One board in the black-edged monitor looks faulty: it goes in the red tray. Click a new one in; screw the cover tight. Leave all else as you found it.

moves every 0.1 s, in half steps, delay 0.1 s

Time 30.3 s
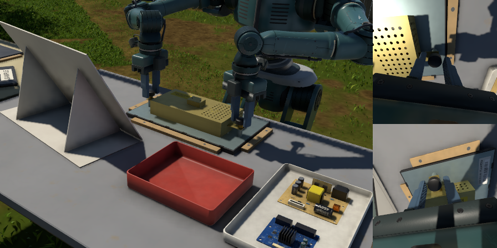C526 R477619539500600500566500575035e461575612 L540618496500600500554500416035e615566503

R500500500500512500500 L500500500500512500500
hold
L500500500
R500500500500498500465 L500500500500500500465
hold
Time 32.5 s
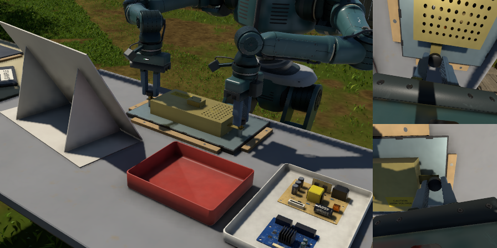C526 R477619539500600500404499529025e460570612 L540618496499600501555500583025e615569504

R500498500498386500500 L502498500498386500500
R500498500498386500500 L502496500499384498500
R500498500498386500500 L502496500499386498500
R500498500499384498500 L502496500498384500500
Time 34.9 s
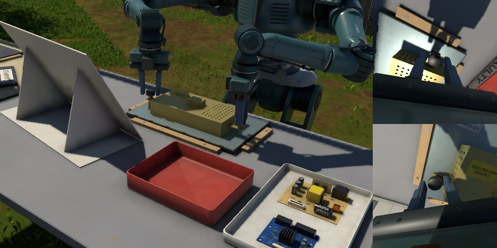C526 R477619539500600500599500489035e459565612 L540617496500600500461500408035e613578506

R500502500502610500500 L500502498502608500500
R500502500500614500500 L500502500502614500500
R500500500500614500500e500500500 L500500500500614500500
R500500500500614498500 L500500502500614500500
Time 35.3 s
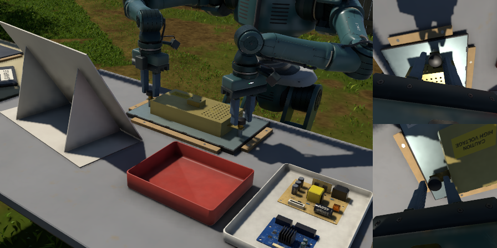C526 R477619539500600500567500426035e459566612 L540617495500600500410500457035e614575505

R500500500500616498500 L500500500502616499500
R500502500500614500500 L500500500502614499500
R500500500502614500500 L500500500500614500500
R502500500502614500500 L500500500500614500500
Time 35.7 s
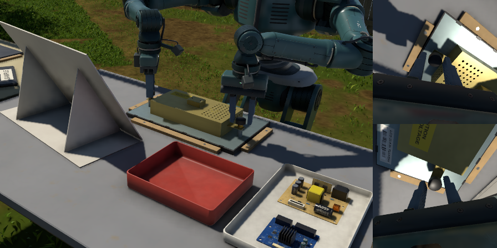C526 R477619539500600500489500401035e459566612 L540617496500600500408500538035e614573505

R500500500500614500500 L500500500502614500500
R500500500500614500500 L500500500502616500500
R500500500500616500500 L500500500500616500500
R500500500500614500500 L500500500500614500500
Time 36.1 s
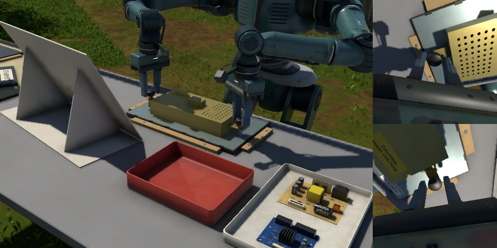C526 R477619539500600500419500441035e459568612 L540617496500600500467500594035e615571504

R500500500500614500500 L500500500500614498500
R500500500500616500500 L500500500502614499500
R502502500500616500500 L500502500502616499500
R500502500502614499500 L500502500502614500500
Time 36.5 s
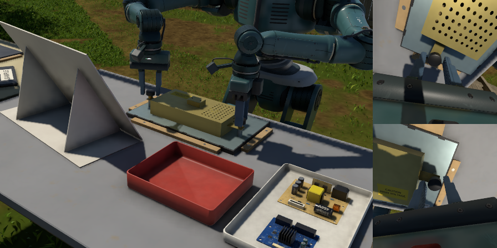C526 R477619539500600500402500521035e460569612 L540617496500600500547500588035e615569504

R500500500502614499500 L500500500502614500500
R500500498500614500500 L500500500500614500500
R500500500500614500500 L500500500500614500500
R500500500500614500500 L500500500502614499500
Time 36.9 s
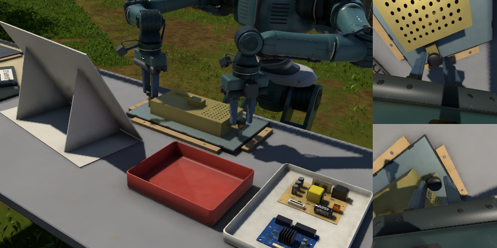C526 R477619539500600500450500587035e460571612 L540618496500600500597500523035e615567504

R500500500502614500500e500502498 L500500500502614499500
R500500500502614500500 L500500500500614500500
R500500500500614500500 L500500500500614500500
R500500500500606500500 L500500500500606500500
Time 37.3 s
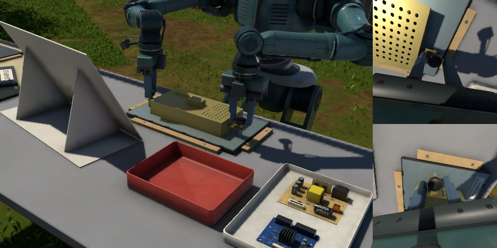C526 R477619539500600500531500595035e460573612 L540618496500600500582500443035e615566503

R500500500500568500500 L500500500500568498500
L500500500
L498500500500504500500
hold
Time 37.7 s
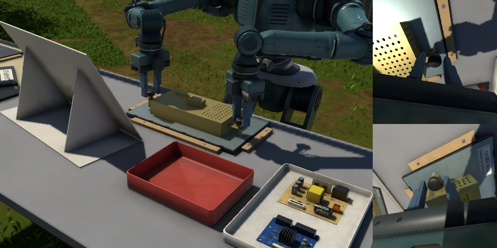C526 R477619539500600500574500568035e461574612 L540618496501600500544499410035e615566503

hold
R500500500500500500465 L500500500500500500465
hold
hold
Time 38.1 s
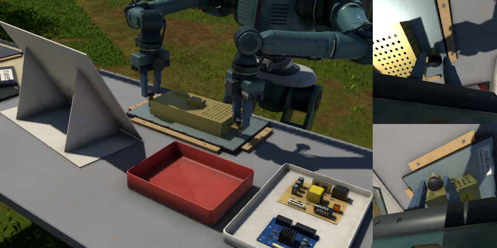C526 R477619539500600500573500568030e461574612 L540618496500600500544500410029e615566503

hold
R500500500500492498500 L500500500500492500500
R500500500500454500500 L500500500500452500500
R500500500500412500500 L500500500500410500500
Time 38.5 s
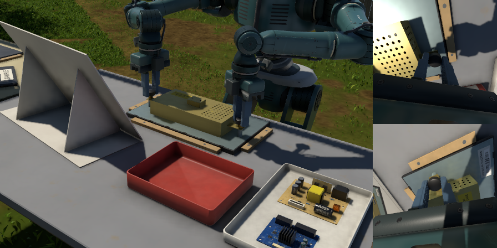C526 R477619539500600500569500572025e461574612 L540618496500600500549500413025e615566503

R500500500500390500500 L500500500500390500500
R500500500500388500500 L500500500500388502500
R500500500500386500500 L500500500498386501500
R500500500500384500500 L500498500498386500500
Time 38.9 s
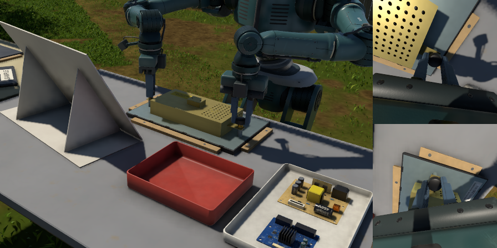C526 R477619539500600500498500600025e460572612 L540618496500600500596500473025e615567503

R500498500498384500500 L500498500498384501500
R500498500498386500500 L500498500498386501500
R500498500498386500500 L502498500498386500500
R500498500498386500500 L500498500498386500500
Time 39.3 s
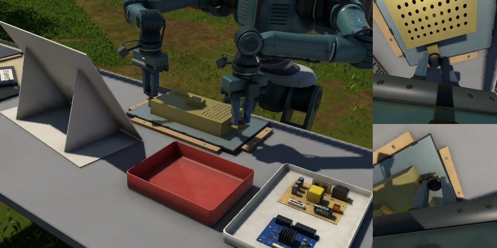C526 R477619539500600501424500565025e460570612 L540618496500600501584500554025e615568504

R500498500498384500500 L500498500498384500500
R500498500498386500500 L500498500496386499500
R500498500498384500500 L502498500496384499500
R500498500498386500500 L502496500496386499500
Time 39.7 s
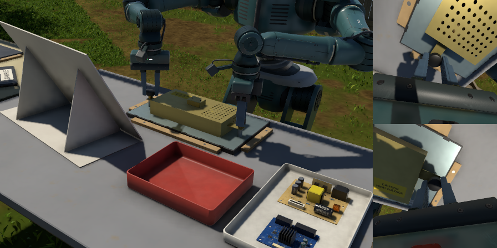C526 R477619539500600501401500487025e459569612 L540618496500600501516499599025e615570504

R500498498498386500500 L502496500496386499500
R500498500499388498500 L500496500496388499500
R500496500499386498500 L500496500496386499500
R502496500499386498500 L500496500496386499500
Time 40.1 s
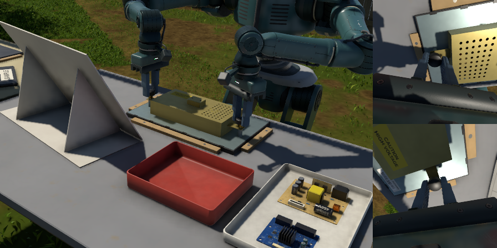C526 R477619539499600501443500418025e459567612 L540617496499600501437499578025e615572504

R502496500499386498500 L502496500496386499500
R502496500499384498500 L502496500497384497500
R502496500499386498500 L502496500497386497500
R502496500499386498500 L502494500499386498500
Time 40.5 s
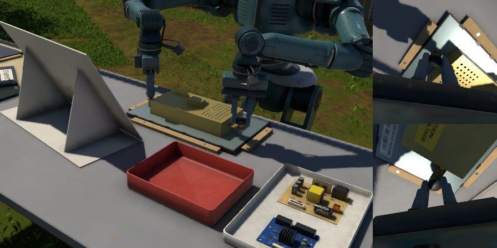C526 R477619539499600500523500403025e459566612 L540617496499600501400499505025e615574505

R502496500499386498500 L502494500499388498500
R502496500499386498500 L502494500499386498500
R501496502499386498500 L502494500499386498500
R501496502499394498500 L502494500498392500500
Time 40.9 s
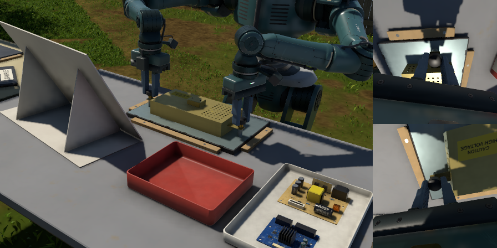C526 R477619539499600500588501452025e459565612 L540617496499600500429500430025e614576505

R500496502500432498500 L502494500499432498500
L502494500499474498500
hold
R500496502500500498500
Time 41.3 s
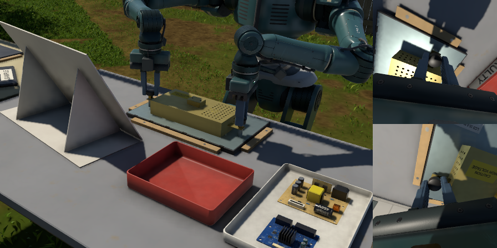C526 R477619539499600500600501490025e459565612 L540617496500600500462500407025e613578506

hold
R500496502500500498510 L500494500500500500510
hold
hold
hold
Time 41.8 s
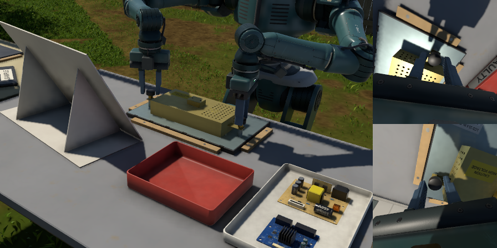C526 R477618539500600500600500491035e459565612 L540616496499600500463500407035e613577506

R500502500500508500500 L500502500500508498500
R502500500500546500500 L502502500500546498500
R502500500500588500500 L500502500500588500500
R500500500500610500500e500500500 L500500500500608500500
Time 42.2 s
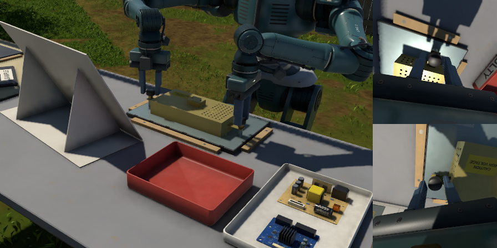C526 R477618539500600500595500469035e459565612 L540617496500600500443500418035e613577506

R500500500500616500500 L500500500500614500500
R500500500500614500500 L500500500502616500500
R500502500502614500500 L500502500502616499500
R500500500500614498500 L500500500500614498500
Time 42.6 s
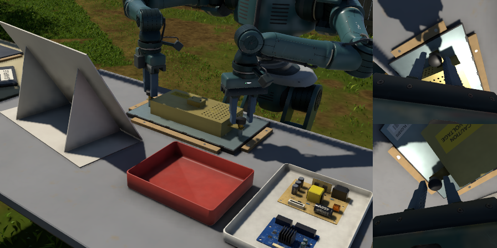C526 R477618539500600500540500409035e459565612 L540617496500600500401500488035e614574505

R500500500500614500500 L500500500500612500500
R500500500500614500500 L500500500502614500500
R502502499500614500500 L500500500502616500500
R500500500500614500500 L500500500502614500500
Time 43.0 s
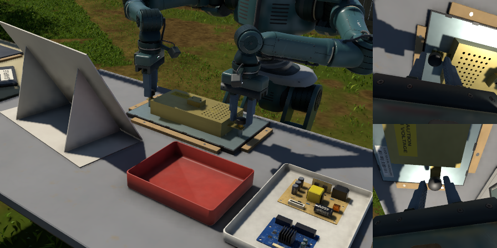C526 R477619539500600500459500409035e459567612 L540617496500600500424500565035e614572504

R500500500500614500500 L500500500500612500500
R500500500500614498500 L500500500500614500500
R500502500500614498500 L500500500500614498500
R500500500502616500500 L500500500502616499500
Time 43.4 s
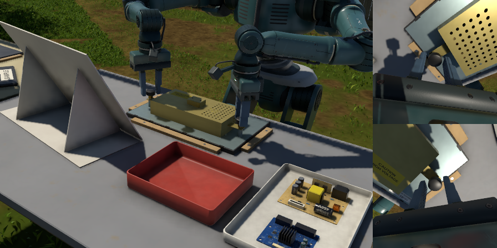C526 R477619539500600500405500469035e459568612 L540617496500600500498500600035e615570504

R500500500502614500500 L500500502502614500500
R500500500500612500500 L500502500502612500500
R500500500500614500500 L500500500500614500500
R500500500500614500500e500500500 L498500500500614500500
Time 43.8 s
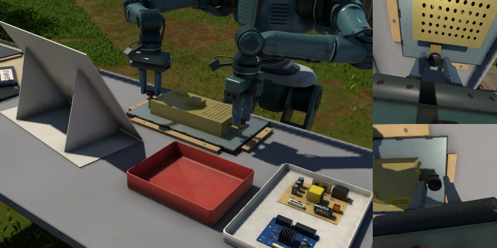C526 R477619539500600500413500550035e460570612 L540617496500600500572500569035e615569504

R500502500502614500500 L500500500500614498500
R500500500502614500500 L500502500502614499500
R502500500500614500500 L500500500502614499500
R500500500500616500500 L500500500502616500500
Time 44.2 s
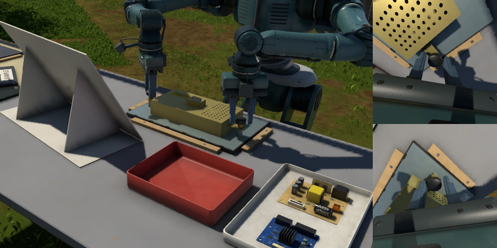C526 R477619539500600500479500598035e460571612 L540617496500600500600500493035e615567504

R500500500500614500500 L500500500500614500500
R500502500500614498500 L500500500500614500500
R500500500500606500500 L500500500500606498500
R498500500500566500500 L500500500500566498500
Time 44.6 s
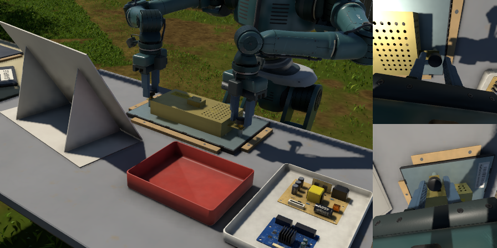C526 R477619539500600500559500581035e460573612 L540617496500600500561500421035e615566503

R500500500500524500500 L500500500500524500500
hold
L500500500500500500500
hold
R500500500500500500465 L500502500500500500465
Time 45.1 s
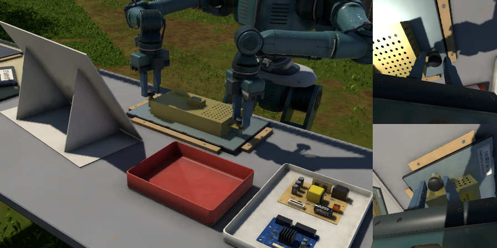C526 R477619539500600500573500568035e461574612 L540617496500600500544500410035e615565503

hold
L500500500
hold
R500500500500492500500 L500500500500492500500
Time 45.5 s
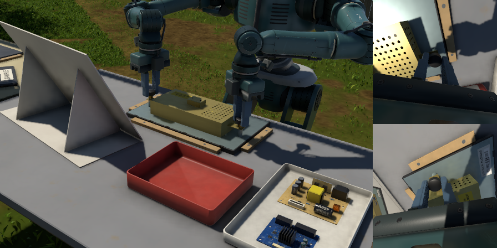C526 R477619539500600500573500568025e461574612 L540618496500600500544500410025e615565503

R500500500500454500500 L500498500500454500500
R500500500500412500500 L500498500500412500500
R500500500500390500500 L500498500500390502500
R500498500500386500500 L500498500500386502500
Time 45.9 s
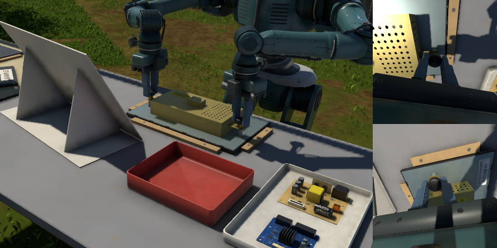C526 R477619539500600500548500588025e460573612 L540618496500600500571500429025e615566503

R500498500500386500500 L500498500498386500500
R500498500500384500500 L500496500498384501500
R500498500498384500500 L500496500498384501500
R500498500498386500500 L500496500498386500500
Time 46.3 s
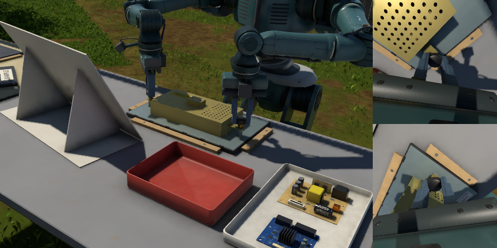C526 R477619539500600500467500594025e460571612 L540618496500600501600500505025e615567504

R500498500498386500500 L500496500498386501500
R500496500498386500500 L500496500498386501500
R500496500498386500500 L500496500496386499500
R500496500498386500500 L500494500496386499500
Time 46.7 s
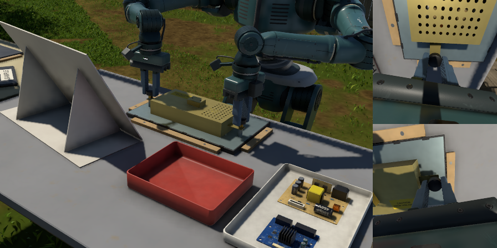C526 R477619539500600501408500539025e460569612 L540618496500600501563499577025e615569504

R500496500498384500500 L500494500496384499500
R500496500498386500500 L500494500496386499500
R500496500498384500500 L500494500496384499500
R500496500499384498500 L500494500496384499500
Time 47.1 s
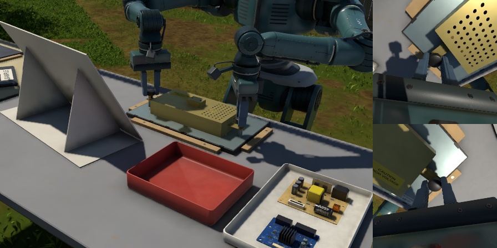C526 R477619539499600501409500458025e459568612 L540617496500600501485499599025e615571504

R500494500499386498500 L500492500496386499500
R500494502499386498500 L500492500496386499500
R500494502498384500500 L500492500496384499500
R500494502498384500500 L502492500496384499500
